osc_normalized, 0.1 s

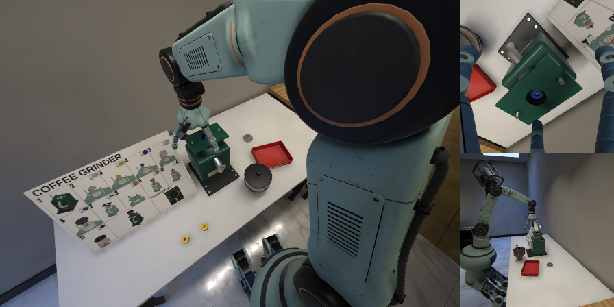R 432 138 1024, 0 0 -100, 89 45 0, 142, tips 0 -82 146, 71 41 147, -71 41 146. Base. Head -22 53. Camera 44 182 1452, 55 -22 -80, -37 -93 0

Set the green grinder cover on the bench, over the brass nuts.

[0.118, -0.044, -0.031, 0.001, 0.000, -0.093, -1.00, 0.000, 0.000, 0.000, 0.000, 0.000, 0.000, 0.000, 0.000, 0.000, 0.000, 0.000, 0.000, 0.000, 0.000]
